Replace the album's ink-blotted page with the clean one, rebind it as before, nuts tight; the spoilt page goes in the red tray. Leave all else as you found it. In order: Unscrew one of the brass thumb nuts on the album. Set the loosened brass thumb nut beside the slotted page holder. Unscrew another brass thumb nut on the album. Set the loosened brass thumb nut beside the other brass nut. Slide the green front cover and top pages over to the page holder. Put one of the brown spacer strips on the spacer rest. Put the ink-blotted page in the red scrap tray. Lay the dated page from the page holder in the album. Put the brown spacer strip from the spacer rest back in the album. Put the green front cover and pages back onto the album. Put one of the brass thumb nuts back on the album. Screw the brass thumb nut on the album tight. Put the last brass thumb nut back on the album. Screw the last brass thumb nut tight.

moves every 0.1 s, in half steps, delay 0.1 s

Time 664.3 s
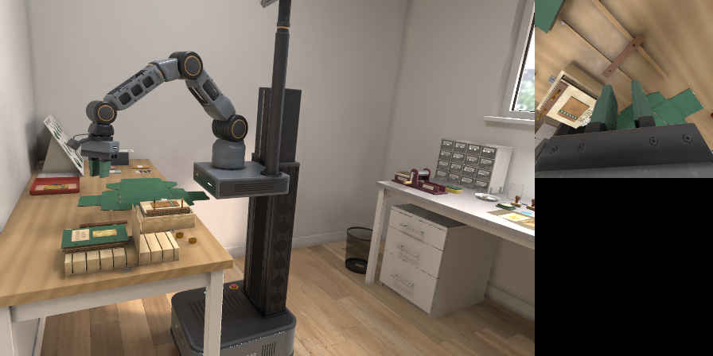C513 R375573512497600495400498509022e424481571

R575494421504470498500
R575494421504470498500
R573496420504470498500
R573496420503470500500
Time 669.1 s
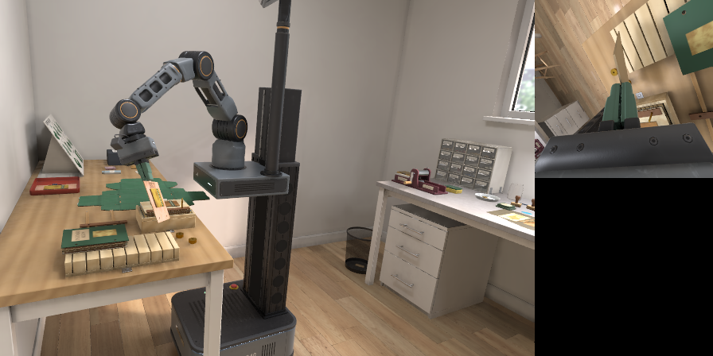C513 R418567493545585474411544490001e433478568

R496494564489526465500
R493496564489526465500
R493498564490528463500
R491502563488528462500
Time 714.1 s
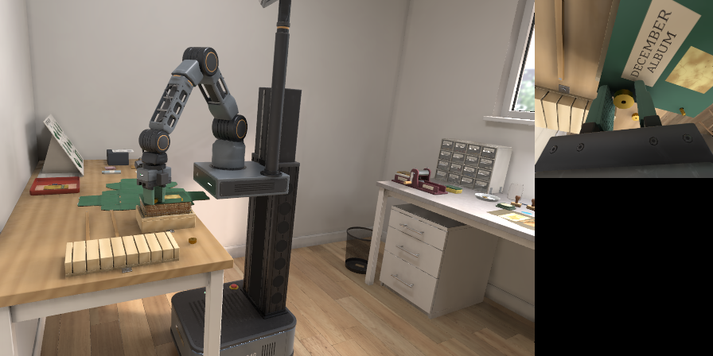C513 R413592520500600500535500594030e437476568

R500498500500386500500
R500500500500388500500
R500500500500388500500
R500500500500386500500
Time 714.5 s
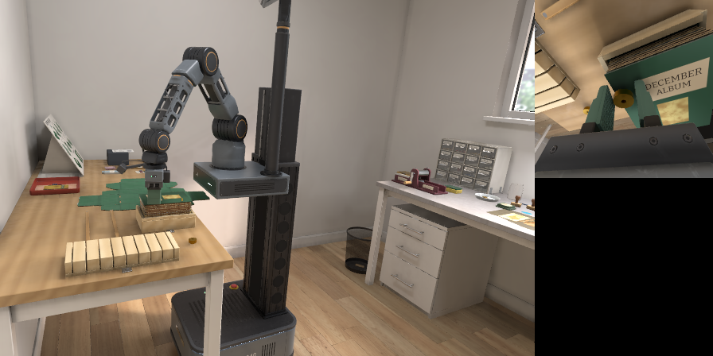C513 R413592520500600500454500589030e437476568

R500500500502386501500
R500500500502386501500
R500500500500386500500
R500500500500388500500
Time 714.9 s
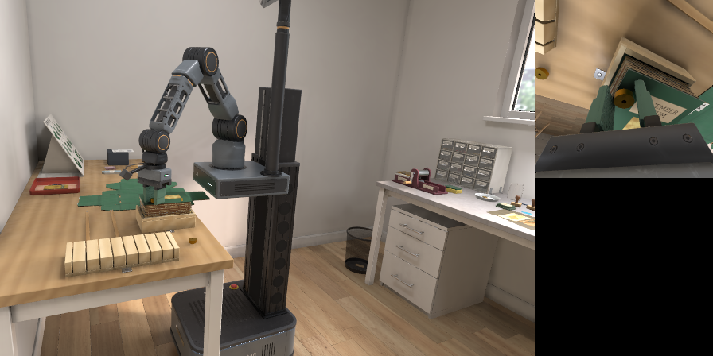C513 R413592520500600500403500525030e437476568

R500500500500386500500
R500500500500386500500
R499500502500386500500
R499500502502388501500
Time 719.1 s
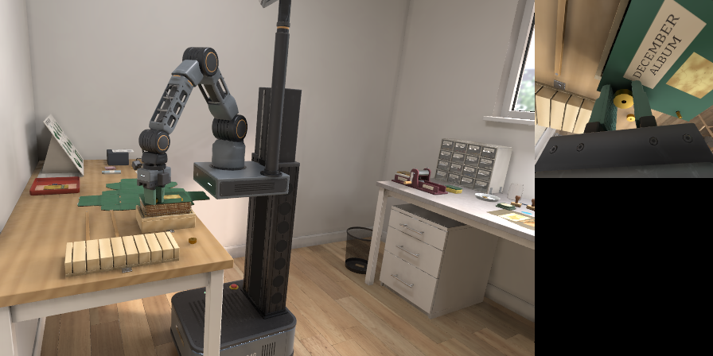C513 R413593520500600501563500578024e437476568

R500500500500614500500
R500500500500616500500
R500500500499614502500
R500500500499606502510
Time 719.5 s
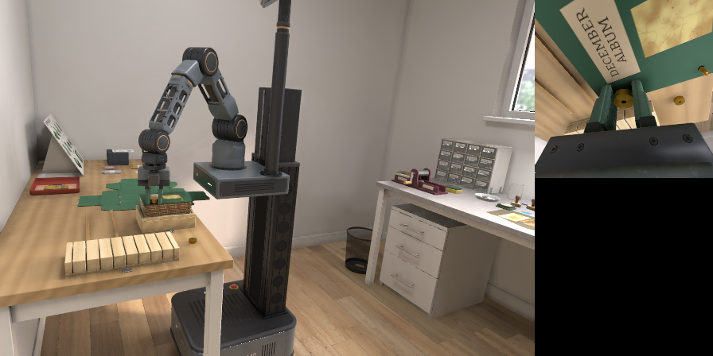C513 R413593520500600501600500505024e437477568

R500500500500568500507
R500500500500526500500
hold
hold
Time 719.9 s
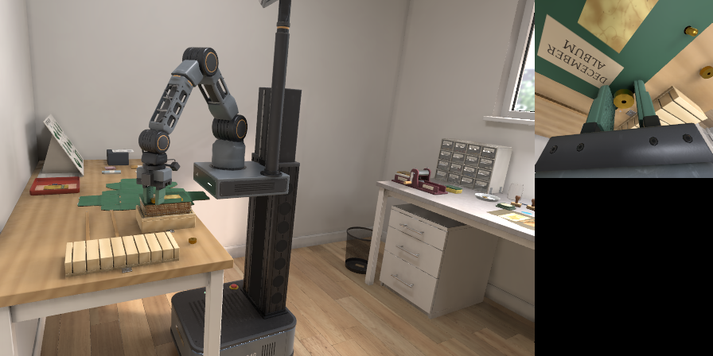C513 R413593520500600501597500475031e437477568

hold
R500500500500492500500
R500500500500454500500
R499500502500412500500
R499500502500390500500
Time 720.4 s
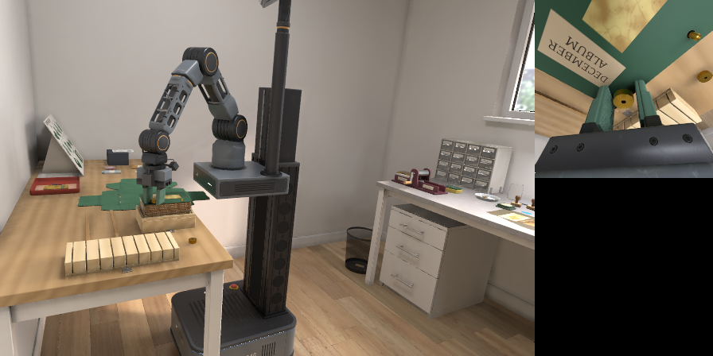C513 R413593520500600501600500497031e437477568

R500500500500386500500
R500500500500386500500
R500500500500386500500
R500498500500388500500
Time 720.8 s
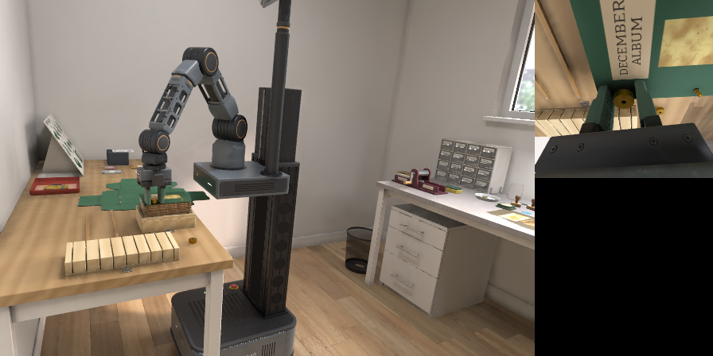C513 R413593520500600500569500572031e437477568

R500498500500388500500
R500500500500386500500
R500500500500386500500
R500500500500388500500
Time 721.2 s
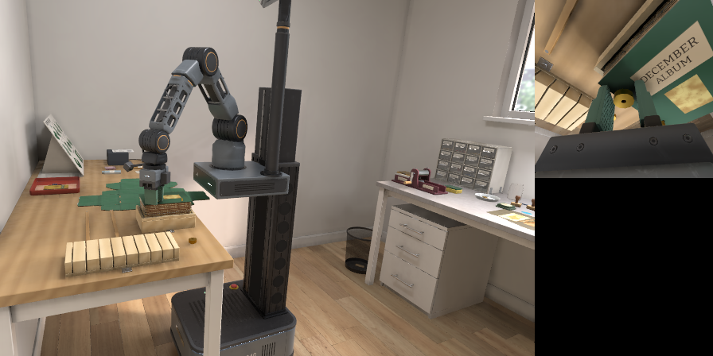C513 R413593520500600500493500600031e437476568

R500500500500388500500
R500500500502388501500
R500500500500386503500
R500500500500386500500
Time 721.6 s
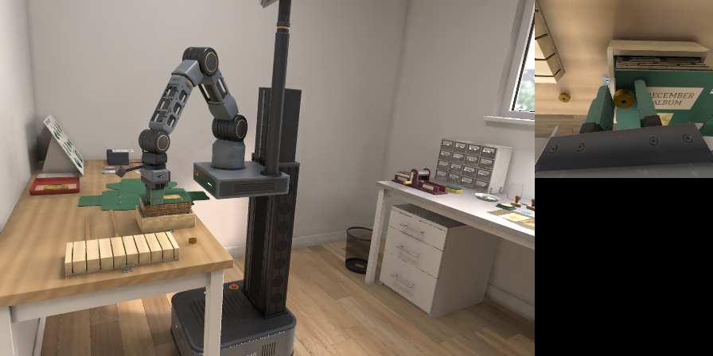C513 R413592520500600501422499563031e437476568

R499500502500386500500
R497500500500386500500
R500500500500386500500
R500500500502386501500
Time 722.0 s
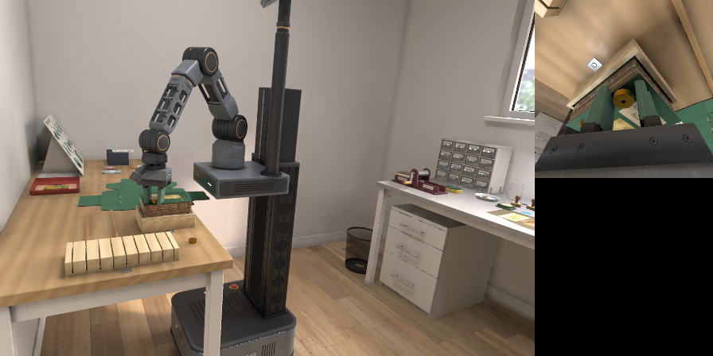C513 R413593520500600500401500485031e437476568

R500500500502386501500
R500500500500388500500
R500500500500388500500
R500500500500386500500
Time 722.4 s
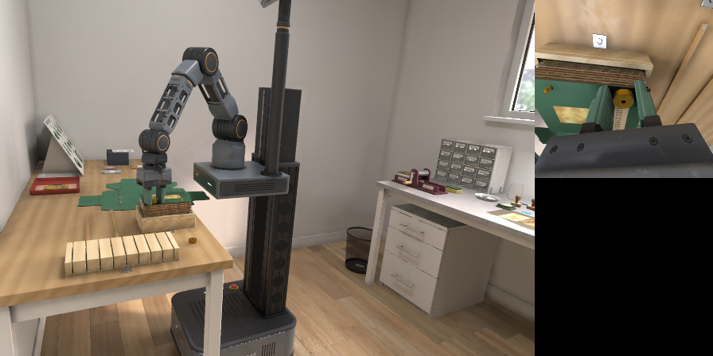C513 R413593520500600500445500417031e437476568

R500500500500386500500
R500500500500386500500
R500500500500386500500
R500500500500386500500
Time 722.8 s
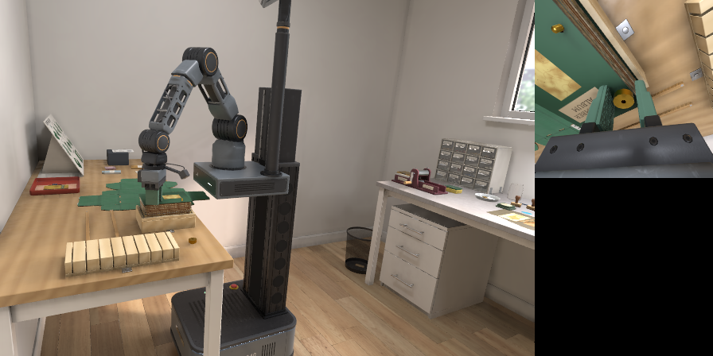C513 R413593520500600500525500403031e437477568

R500500500500394500469
R500498500499430502500
R500498500499470502500
R500500500500492500500
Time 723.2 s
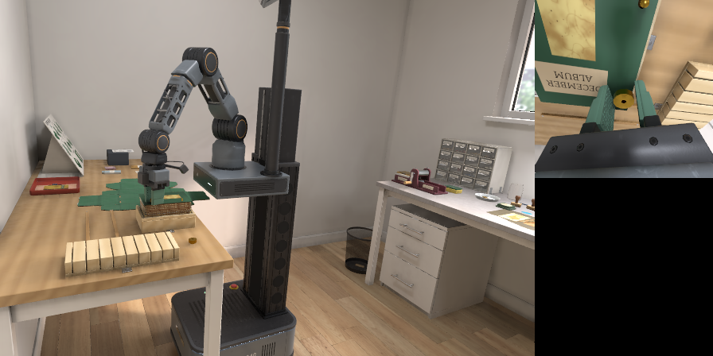C513 R413592520500600500577500436024e437476568

hold
hold
hold
hold
R500500500500546500500
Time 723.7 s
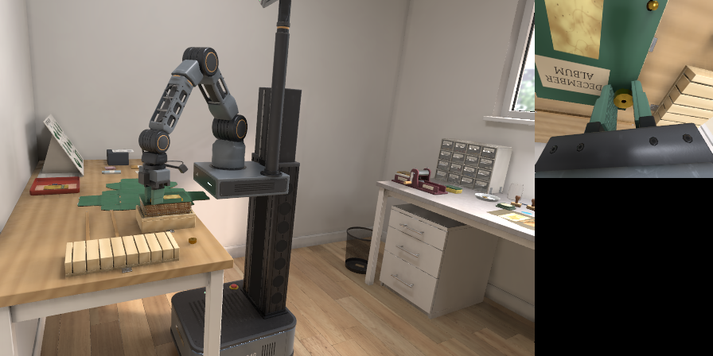C513 R413593520500600500578500438023e437476568

R500500500500592500500
R500500500500614500500
R500500500500614500500
R500500500500614500500
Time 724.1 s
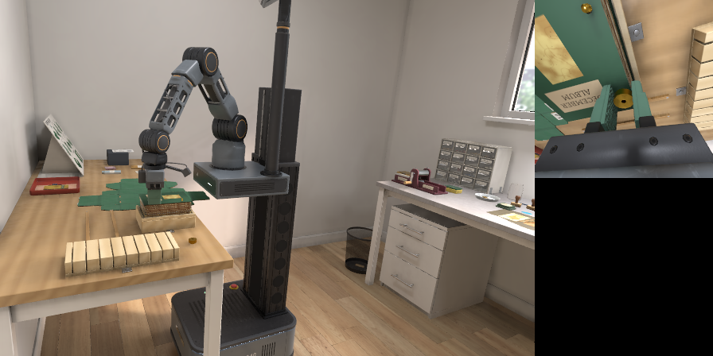C513 R413593520500600500515500401023e437476568

R500500500498614499500
R500500500498614499500
R500500500500614500500
R500500500500614500500
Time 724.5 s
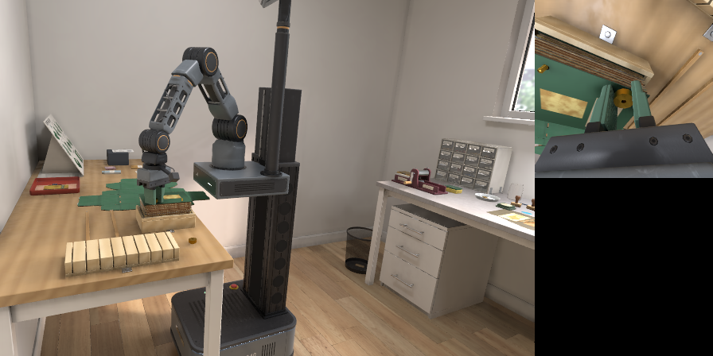C513 R413593520500600500437500423022e437476568

R500500500500614500500
R500500500498614499500
R500500500498614499500
R500500500500614500500
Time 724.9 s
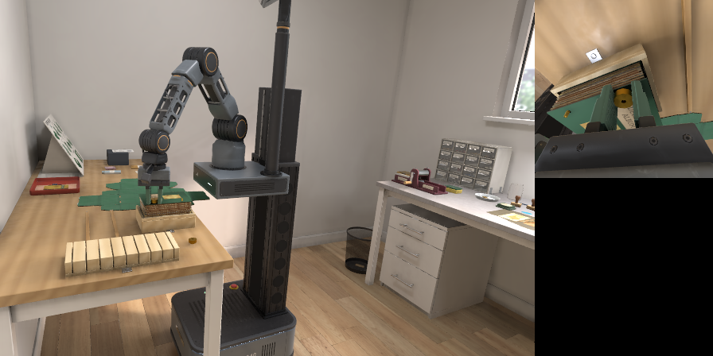C513 R413593520500600500400500495022e437476568

R500500500500614500500
R500500500498614499500
R500500500498614499500
R500500500498614499500
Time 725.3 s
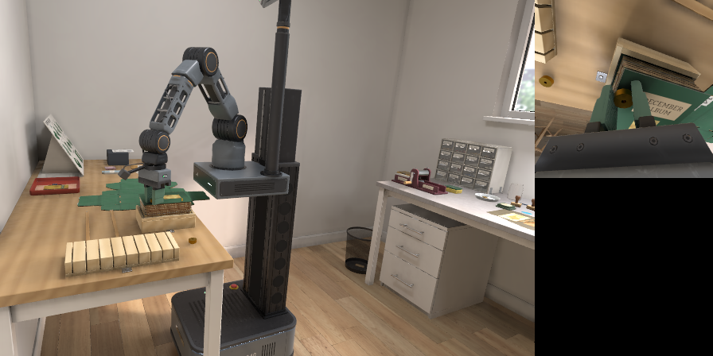C513 R413593520500600500429499571022e437476568

R500500500498614499500
R500500500498616499500
R500500500498616499500
R500500500498614499500
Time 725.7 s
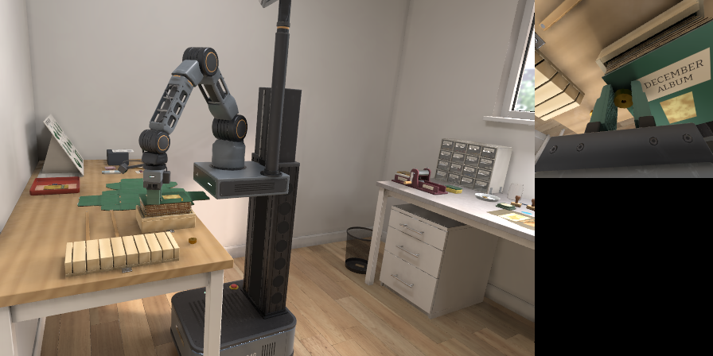C513 R413593520500600501506499600022e437477568

R500500500498614499500
R500500500500614500500
R500500500500614500500
R499500502500614500500
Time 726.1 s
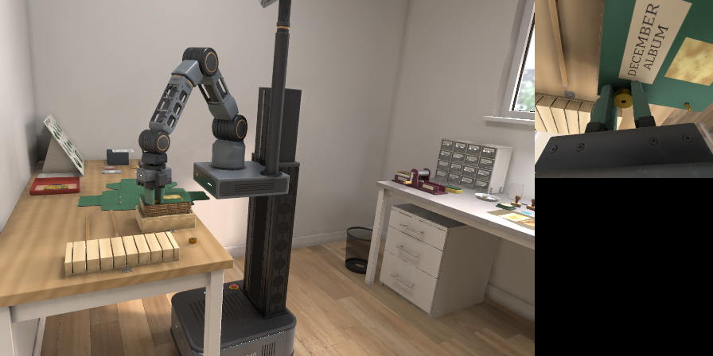C513 R413593520500600500578500563022e437477568

R499500502500614500500
R500500500500614500500
R500500500500606500510
R500500500499568502508
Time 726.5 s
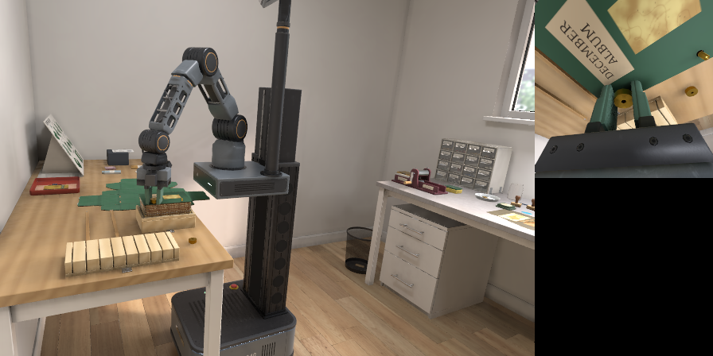C513 R413593520500600501599500486022e437477568

hold
R500500500500504500500
R500500500500492500500
R500500500500454500500
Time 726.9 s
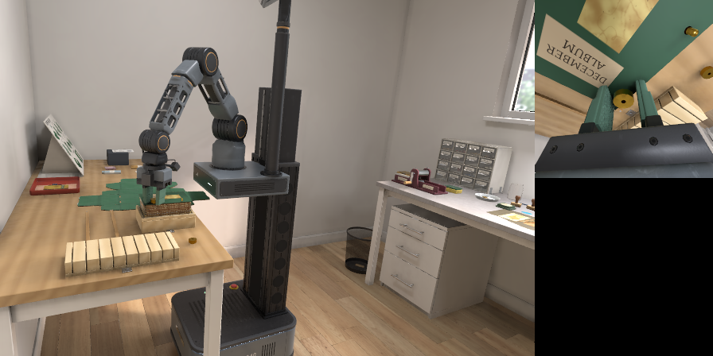C513 R413593520500600500597500477030e437477568

R500500500500412500500
R500500500500390500500
R500500500500386500500
R500500500500386500500
